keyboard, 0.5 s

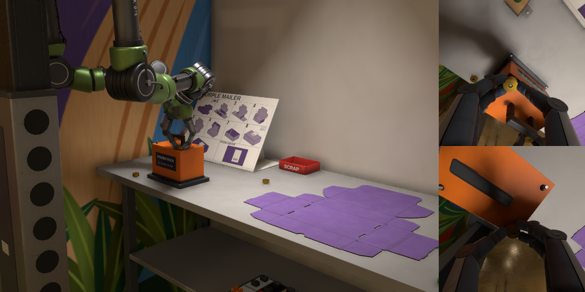R -128 339 1515, 1 100 1, 99 -1 -12, 14, tips 0 -16 144, 12 15 145, -12 16 146. L -157 340 1661, -1 100 -1, 99 1 -16, 14, tips 0 16 145, 12 -16 146, -12 -15 146. Base. Camera 1285, 0 22 98, 100 -1 0

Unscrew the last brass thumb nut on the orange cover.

R> w1 e32 z11 thumb 0 -11 3 index 0 8 1 middle 0 10 2 L> a1 s2 e32 z12 thumb 0 13 3 index 0 -11 2 middle 0 -10 1
